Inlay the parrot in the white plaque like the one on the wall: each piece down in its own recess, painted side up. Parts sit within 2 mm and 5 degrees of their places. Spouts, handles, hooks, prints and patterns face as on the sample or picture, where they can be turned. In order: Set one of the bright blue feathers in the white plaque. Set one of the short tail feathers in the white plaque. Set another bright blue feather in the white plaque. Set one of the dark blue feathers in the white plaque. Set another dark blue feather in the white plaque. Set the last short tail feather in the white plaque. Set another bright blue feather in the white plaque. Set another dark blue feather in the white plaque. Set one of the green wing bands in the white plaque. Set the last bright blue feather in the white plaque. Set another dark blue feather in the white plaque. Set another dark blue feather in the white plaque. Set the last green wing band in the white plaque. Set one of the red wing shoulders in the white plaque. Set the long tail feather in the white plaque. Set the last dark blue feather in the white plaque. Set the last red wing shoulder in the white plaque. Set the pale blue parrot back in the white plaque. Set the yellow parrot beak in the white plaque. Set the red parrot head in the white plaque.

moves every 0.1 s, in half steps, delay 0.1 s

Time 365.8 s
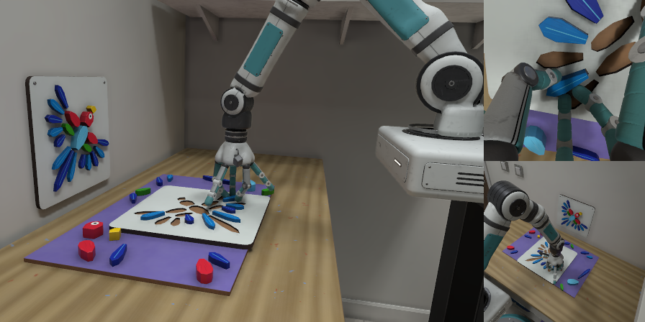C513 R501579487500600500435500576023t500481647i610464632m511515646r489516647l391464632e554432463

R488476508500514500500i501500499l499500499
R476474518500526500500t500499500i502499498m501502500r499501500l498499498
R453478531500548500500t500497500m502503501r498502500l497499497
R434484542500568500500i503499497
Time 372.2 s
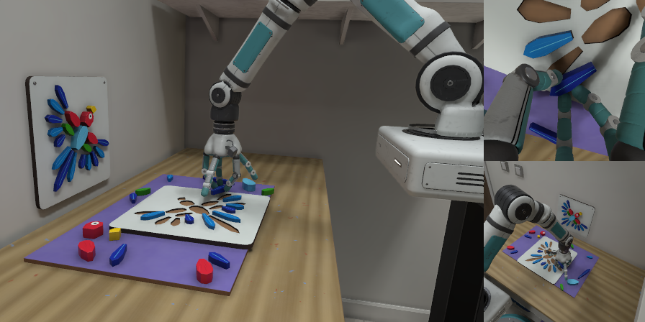C513 R494575495500600500418500557020t500482647i609465633m510515647r490514647l392465633e553435466

R507502499
R502500501498498499500
hold
R502498501500500500500
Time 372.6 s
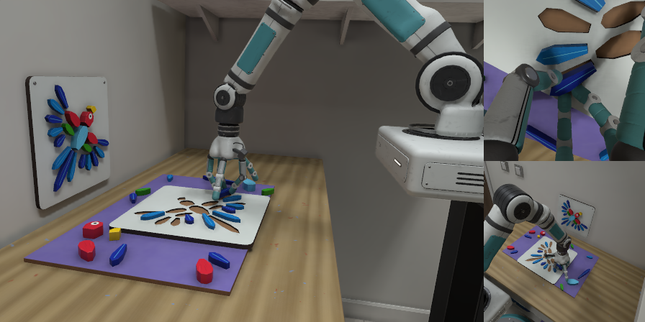C513 R496577494500600500413500549020t500482647i609465633m510515647r490514647l392465633e553434466

hold
R503500499
R500502500500502500500
R500506500
R502506501
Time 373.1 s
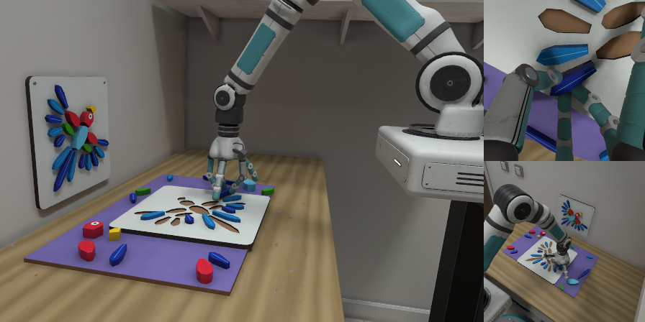C513 R496577494500600500413500549020t500482647i609465633m510515647r490514647l392465633e553435466

R503506499
R503504499t500502500r500499500
Rt500501500m500499500
Rt500500499m500501500r500501500
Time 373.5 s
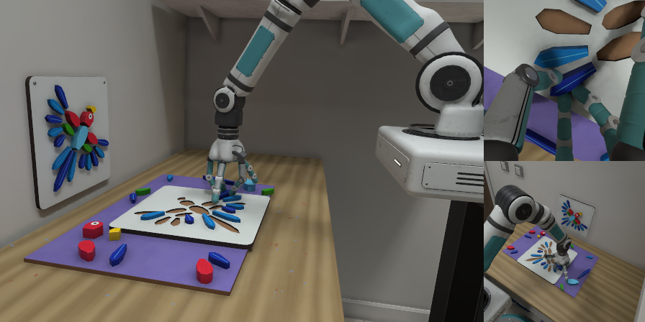C513 R496578494500600500413500549020t500482647i609465633m510515647r490514647l392465633e552435467

Rt500499500m501501500
Rt500499500r499501500
Rt500499500m501501500r499501500
hold
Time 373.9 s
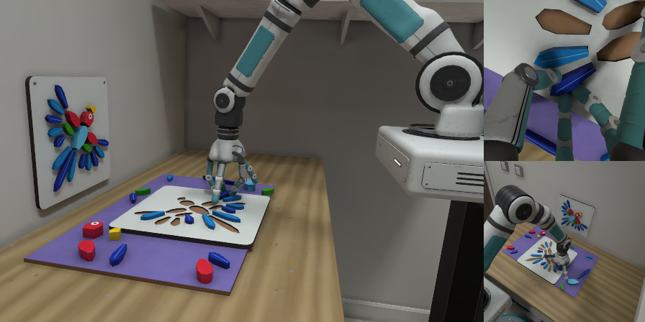C513 R496578494500600500413500549022t500481647i609465633m511516647r490515647l392465633e552435467

Ri502499498r499501500l498499499
Ri503499497l497499498
Rl497499497
Ri502499498l498500498
R502498501i502499498l498500498
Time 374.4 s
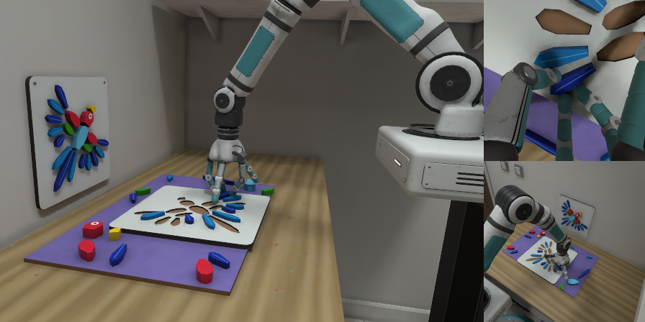C513 R496578494500600500413500549024t500480647i611464631m512516647r489516647l390464631e552435467

R504492502502504501500
R507484503502510501500
R515476507500524500500
R524474511500542500500t500499500
